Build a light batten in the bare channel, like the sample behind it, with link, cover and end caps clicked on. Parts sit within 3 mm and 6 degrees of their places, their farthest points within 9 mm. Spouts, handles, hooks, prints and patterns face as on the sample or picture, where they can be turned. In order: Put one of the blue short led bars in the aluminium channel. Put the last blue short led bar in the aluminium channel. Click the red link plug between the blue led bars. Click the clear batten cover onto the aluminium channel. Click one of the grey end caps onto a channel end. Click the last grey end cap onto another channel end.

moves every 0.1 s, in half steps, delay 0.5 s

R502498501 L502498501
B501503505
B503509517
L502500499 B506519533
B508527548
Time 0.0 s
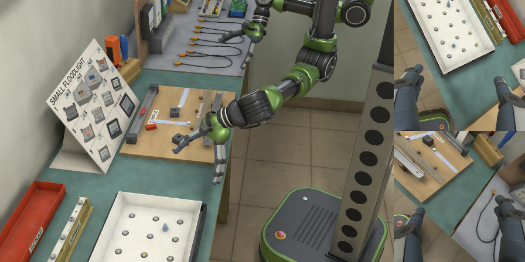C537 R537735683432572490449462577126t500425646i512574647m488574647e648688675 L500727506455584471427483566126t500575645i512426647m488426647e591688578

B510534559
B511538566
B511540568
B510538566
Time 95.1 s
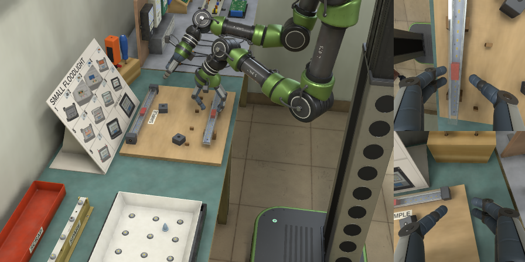C537 R473745661449585513524500597044t500469645i512530646m488530646e590701652 L510747610507600498402507520044t500529645i512468647m488469647e583702546

R499522403500480500500 L391424478507500558500
R498522423498484499500 L397418475505502561500
R498522446497488500500 L402412471502506561500
R499516466 L409408472499508561500
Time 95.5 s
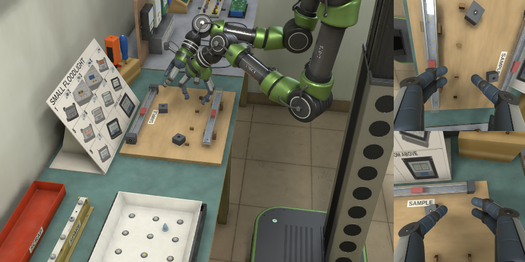C537 R473745643447585506511500599044t500469645i512530646m488530646e591701649 L495737610483598504403482518044t500531645i512470647m488470647e583702545

L418404471495510560500
L426404473492512560500
L438406475489514558500
L448412478486516555500
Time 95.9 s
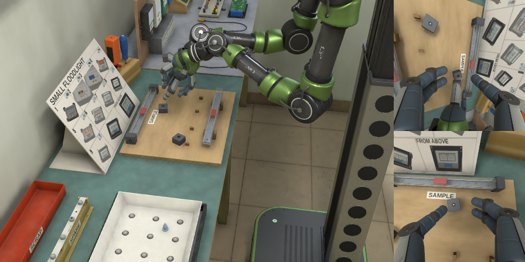C537 R473748629447585501501500600044t500469645i512530646m488530646e589701648 L476724606452587507414452518044t500531645i512470647m488470647e583702544

L460422483485518550500
L470430486483518546500
L478438489483518540500
L485446493481518536500
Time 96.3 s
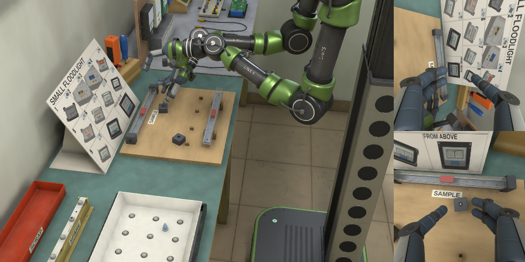C537 R473749627447585500500500600044t500469645i512530646m488530646e589700647 L462709602427567508436427526044t500531645i512470647m488470647e583702543

L491456495483516530500
L495466496485512524500
L497472497488510521500
L500478500488512518500
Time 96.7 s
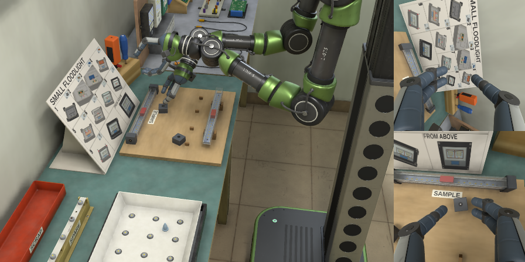C537 R473750627447585499500500600044t500469645i512530646m488530646e589700647 L456695599411545512463416540044t500531645i512470647m488470647e584702542

L500480503482516519500
L505480504478518521500
L506484505472522521500
L511490506471524520500
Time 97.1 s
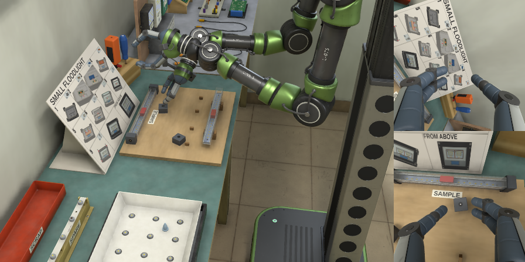C537 R473750627447585499500500600044t500469645i512530646m488530646e589700647 L454690599407535514476416548044t500531645i512470647m488470647e585702541

L514498509468526520500
L516508508465526518500
L521522509460530517500
L526538506455532514500
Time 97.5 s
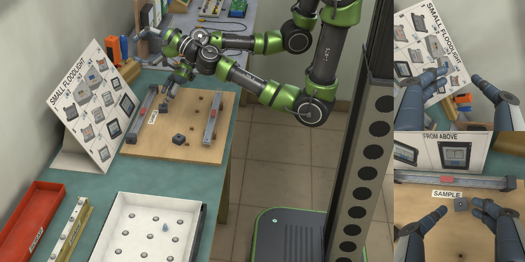C537 R473750627447585499500500600044t500469645i512530646m488530646e589700647 L454687600405526520491420559044t500531645i512470647m488470647e585702541

L532558503448538509500
L538576495443540503500
L543596486440540497500
L549608478440540492500
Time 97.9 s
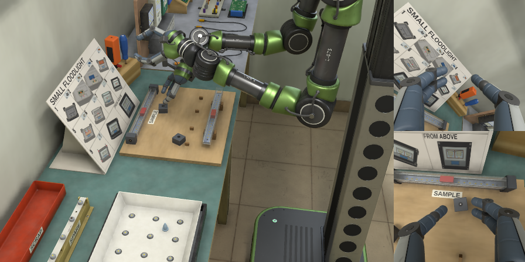C537 R473750627447585499500500600044t500469645i512530646m488530646e589700647 L456687601407521529508433573044t500531645i512470647m488470647e586702540

L552616468442538486500
L556618460444534480500
L558616452448530475500
L558614445449528474500
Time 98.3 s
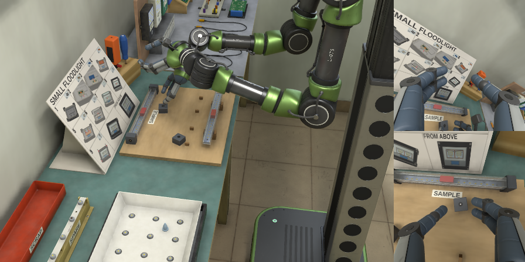C537 R473750627447585499500500600044t500469645i512530646m488530646e589700647 L462698601413528541528458586044t500531645i512470647m488470647e588702539

L561610439452526471500
L562604437456524469500
L560598436460520467500
L558588439464518468500
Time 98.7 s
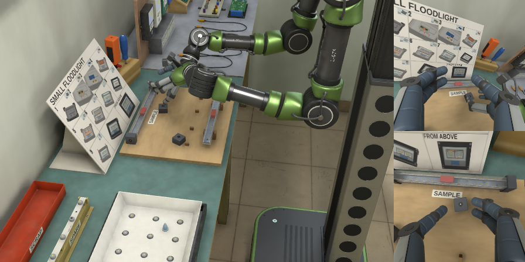C537 R473750627447585499500500600044t500469645i512530646m488530646e589700647 L471718596425549545543483589044t500531645i512470647m488470647e589702539

L550576448472514472500
L537562461478510477500
L523544475486506483500
L513530487492504488500
